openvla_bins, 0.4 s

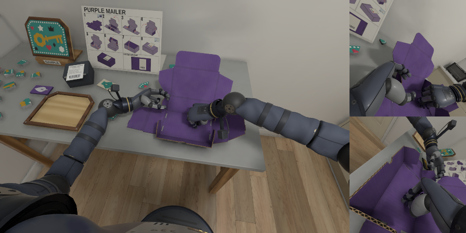R 89 37 696, 4 43 90, -97 -19 13, 0, tips 14 50 115, 24 43 123, 4 49 124, -10 42 60, -21 40 54. L -41 -62 676, 95 30 2, -22 75 -62, 42, tips 15 -19 124, 24 -75 125, 6 -76 125, -10 -40 66, -21 -39 60. Base. Camera 602, 0 -59 -81

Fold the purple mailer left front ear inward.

128 128 128 128 128 128 2 128 128 128 128 128 128 128 128 128 128 128 128 128 128 128 123 152 114 109 129 135 112 128 128 128 128 128 128 128 128 128 128 128 128 128 128 128 128 128 128
